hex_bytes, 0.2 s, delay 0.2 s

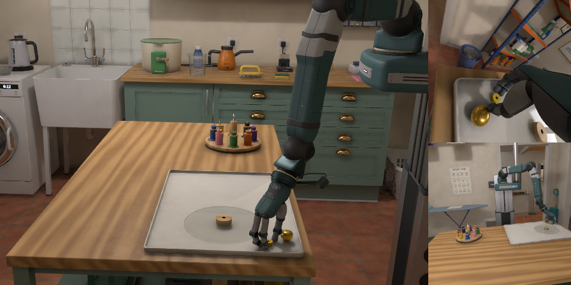R 145 590 1072, 0 100 0, -73 0 -68, 28, tips 15 25 124, 24 68 126, 7 68 125. Base. Camera 1469, 1 31 95, 100 -2 0

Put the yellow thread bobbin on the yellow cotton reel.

800800800800800800DBD80181A8018017CC8028007C8801800800800
